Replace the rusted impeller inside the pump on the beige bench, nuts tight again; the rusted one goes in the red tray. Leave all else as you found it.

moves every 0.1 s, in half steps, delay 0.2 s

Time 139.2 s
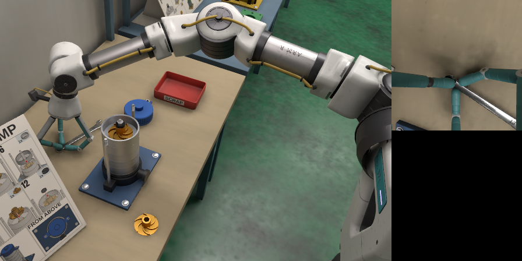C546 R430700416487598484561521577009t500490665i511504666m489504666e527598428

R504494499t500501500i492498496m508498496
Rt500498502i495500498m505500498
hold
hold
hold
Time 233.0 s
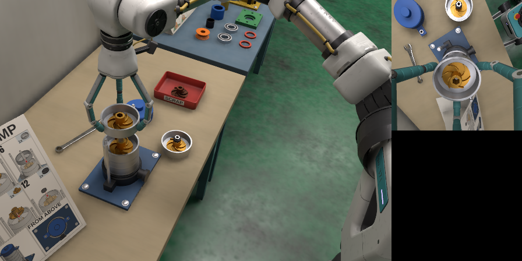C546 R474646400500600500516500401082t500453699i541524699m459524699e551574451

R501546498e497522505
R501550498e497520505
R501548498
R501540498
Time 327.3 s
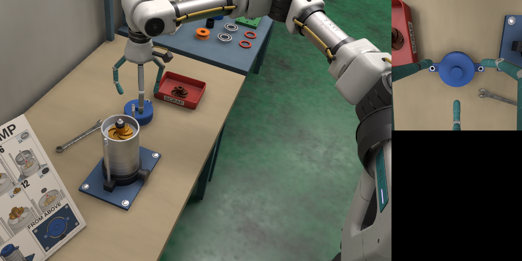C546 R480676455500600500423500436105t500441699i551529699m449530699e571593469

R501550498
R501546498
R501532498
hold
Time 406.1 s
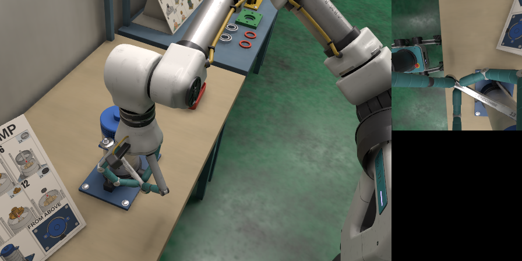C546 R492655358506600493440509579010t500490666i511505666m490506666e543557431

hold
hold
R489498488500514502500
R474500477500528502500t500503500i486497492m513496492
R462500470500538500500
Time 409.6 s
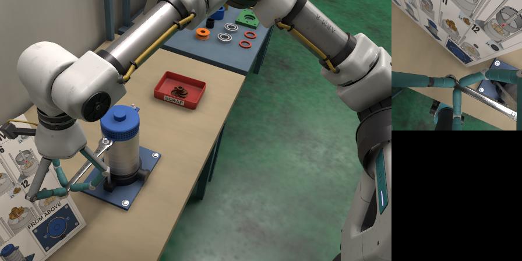C546 R455656352496600492544509589010t500490666i510506666m490506666e531557408

R511496487
R503496487
R499496486500502500500
R495496481
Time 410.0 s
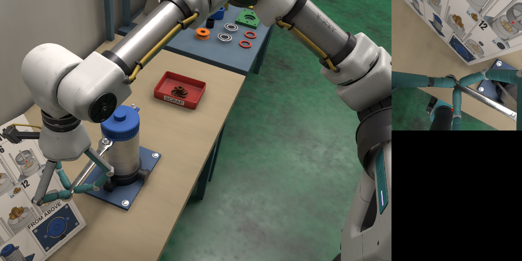C546 R457655351497600491538509592010t500490666i510506666m490506666e532557409

R496494476
R497490472
R498484474
R499486480
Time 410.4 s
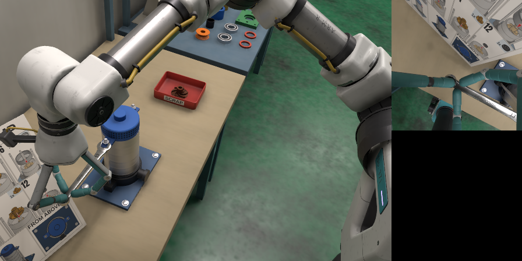C546 R456655348497600491539509592010t500489666i510506666m490506666e531557407

hold
hold
hold
hold
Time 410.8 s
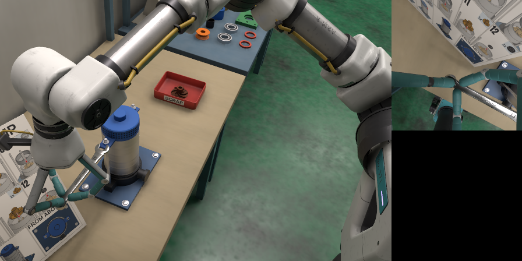C546 R456653345497600491539509592010t500489666i510506666m490506666e530557405

R510496498498494500500e503498505
R520498497496486501500
R540498495496472501500
R557498491496458501500
R578496492498446500500
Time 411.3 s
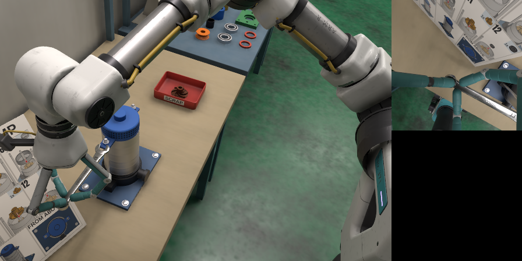C546 R458653345497599490535511593010t500489666i510506666m490506666e531556406

R591496495500436500500
R604496504500428500500e526496556
R608498513500422498500e529498561
R607498526500422498500
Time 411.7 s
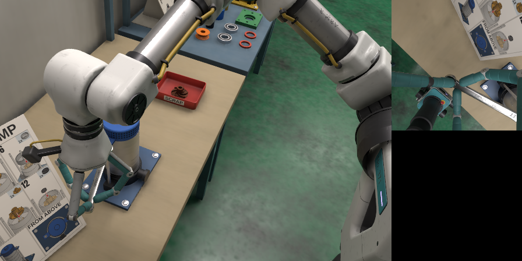C546 R470653344500599488505512599010t500489666i510506666m490506666e534555413

R599498534501424498500
R585498539501432498500
R571498539501442498500
R549500534500456500500
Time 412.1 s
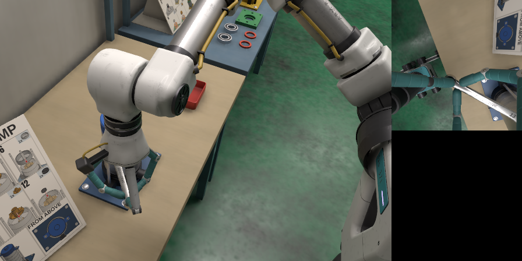C546 R488653349505599489462512592010t500489666i510506666m490506666e540555424

R531502526500470500500
R516502515
R507500504501492498500
hold
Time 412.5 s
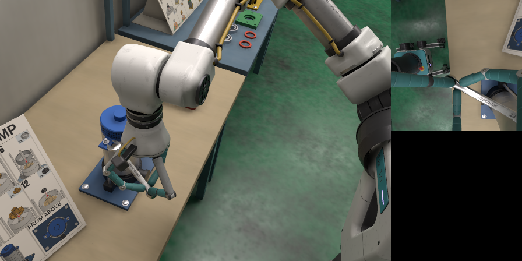C546 R496654355507599490441512580010t500489666i510506666m490506666e544557432

R501498498
hold
hold
hold
R500500498
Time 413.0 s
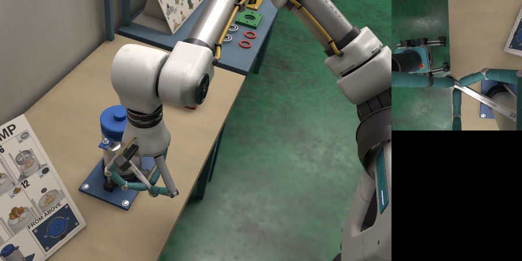C546 R496654355509599491439512578010t500489666i510506666m490506666e544557432

R498504500
R493504504
R488502509500498502500
R487500513500496502500e501506506
R487500515500494502500e502508510
R485500508500500500500e498504500
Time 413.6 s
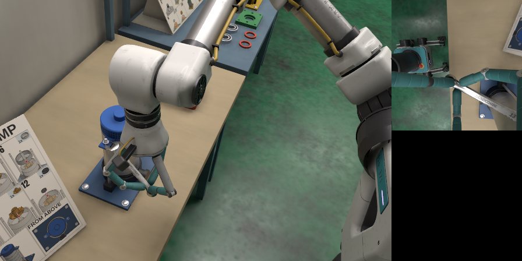C546 R495655356508599491439512578010t500489666i510506666m490506666e543558433

R484500500500508500500
R489500496500506500500
R498498499
R502498500500498502500
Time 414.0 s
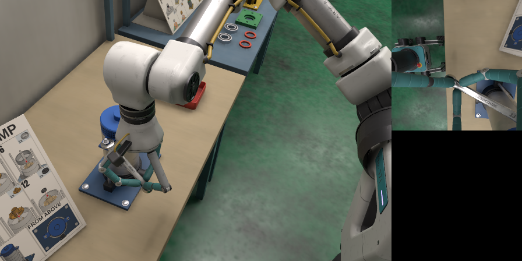C546 R492655358508599491439513578010t500489666i510506666m490506666e543559433

hold
hold
hold
R489498490500512500500
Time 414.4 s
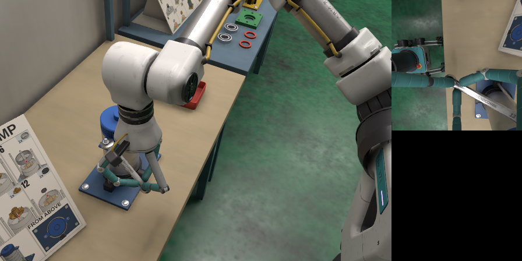C546 R492655358508599491439512578010t500489666i510505666m490506666e543559433

R477500481500524500500
R467500475502534500500
R465500473502536500500
R473498482500526500500
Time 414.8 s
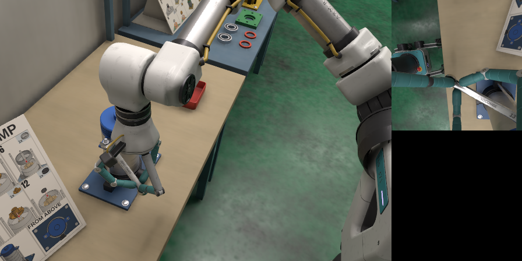C546 R490655357507599490445512583010t500489666i510505666m490506666e542558432

Rt500500501i487499493m513497492
hold
hold
hold
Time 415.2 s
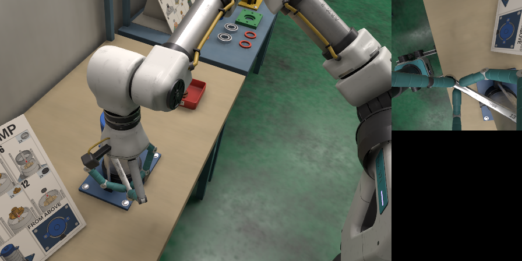C546 R486656354506599489457512589010t500489666i510505666m490506666e540558428

R483498490500516500500
R469498483500530500500
R470498485502528500500
R481498490e491496481
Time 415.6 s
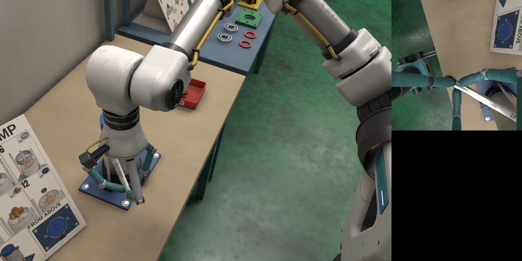C546 R484655353505599488461513591010t500489667i510505666m490506666e540558428

hold
hold
hold
R482496492500516502500
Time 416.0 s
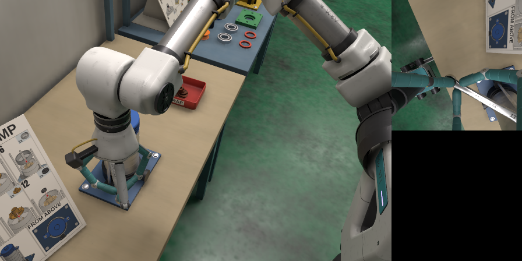C546 R481656352505599489470512595010t500489667i510505666m490506666e538557424

R466496487500528500500
R469498489500528500500
R480498492
hold
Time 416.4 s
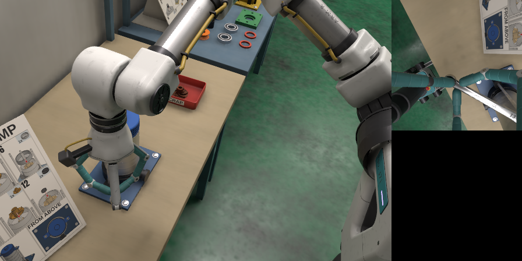C546 R477655351503599488481512597010t500489666i510506666m490506666e537557422

hold
hold
R483498496500516500500i488499493m512497492
R468498493500528500500
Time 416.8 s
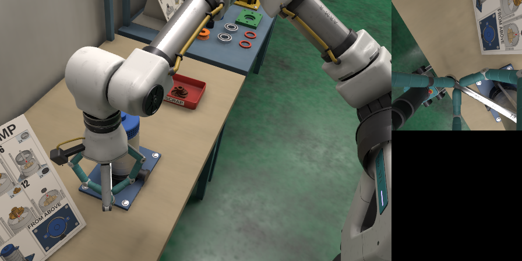C546 R476655350503599488484513598010t500489666i510506666m490506666e537557422

R468498493502528500500
hold
hold
hold
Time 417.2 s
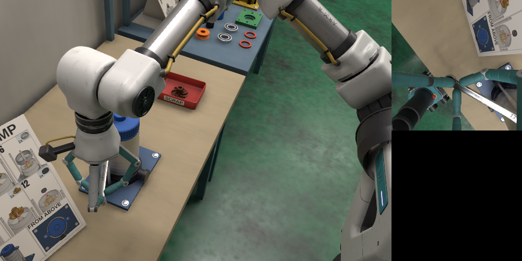C546 R472656350501599488496513599010t500489667i510506666m490506666e536557419

hold
R481498498500516500500
R467498498500528500500e491500480
R467498498500528500500
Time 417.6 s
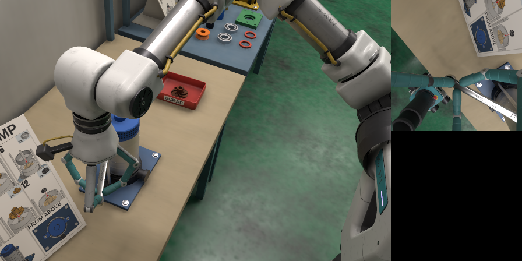C546 R471656350501599488499512599010t500489666i510506666m490506666e535557418

hold
R491496498
hold
hold
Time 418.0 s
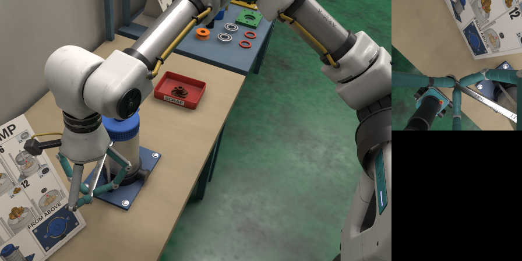C546 R467656350499599487511513599010t500489667i510506666m490506666e534557416

hold
R482498500502514500500
R467498502502528500500
R468498503500528500500
hold
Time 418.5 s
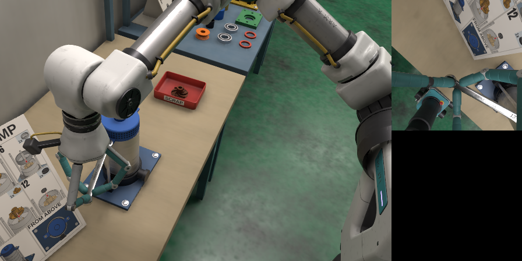C546 R466655350499599487513513598010t500489666i510506666m490506666e534557415

R492496500
hold
hold
R500498498502500500500
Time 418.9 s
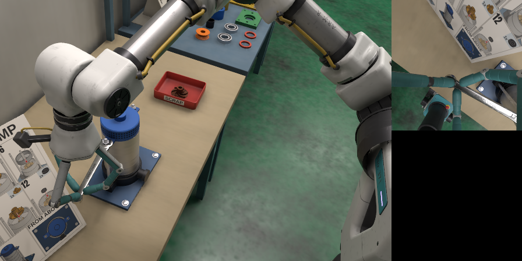C546 R462655350497599487525513596010t500489666i510506666m490506666e533557414

hold
hold
R488498501500512500500
R477498506500522500500
